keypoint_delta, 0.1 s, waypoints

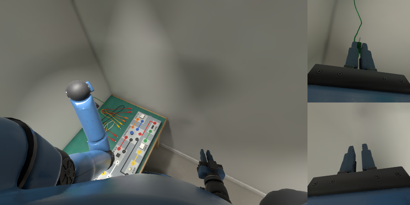R 253 645 144, 14 49 86, -99 0 16, 18. L -371 496 424, -44 68 59, -80 0 -60, 10. Base. Camera 926, 0 82 57, 100 0 0

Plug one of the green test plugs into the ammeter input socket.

R500500500 L501501500507499505490499493 B500499500
